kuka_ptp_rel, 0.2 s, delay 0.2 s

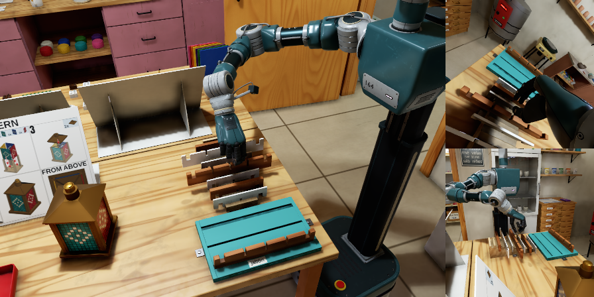R joints 71 51 -76 99 101 -60 -41, 518 -90 119, 1 2 -100, 16 99 2, 11, tips 15 34 124, 24 60 125, 6 60 126, -10 40 66, -22 39 59. Torso joints 744. Base. Camera 905 638 849, -33 -69 -64, -89 45 -3

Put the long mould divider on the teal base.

PTP_REL {A1 0.59, A2 3.19, A3 -0.85, A4 -0.04, A5 2.13, A6 -0.80, A7 -3.05}
GRIP(12.0)
